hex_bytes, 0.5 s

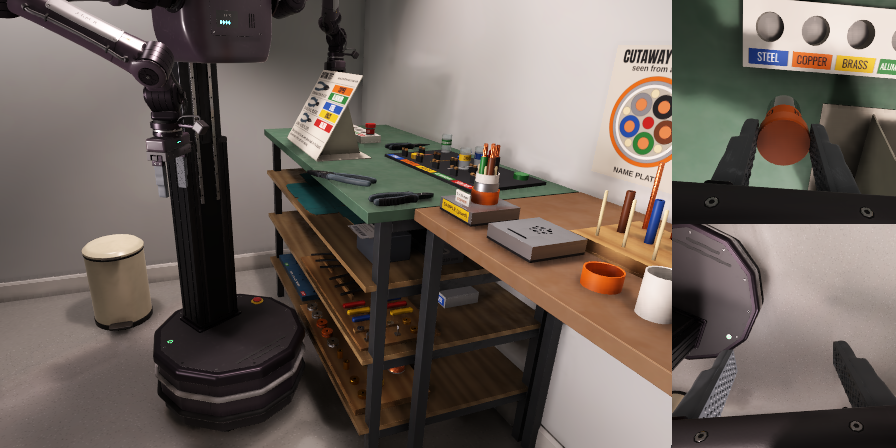R -374 305 1045, 0 100 0, -20 0 -98, 75. L 0 159 2000, 0 100 0, 32 0 -95, 39. Base. Camera 1187, 1 35 94, 100 -2 0

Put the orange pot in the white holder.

8067FE7FF800800800507C209BD8DE8037F17E0BC0800800800
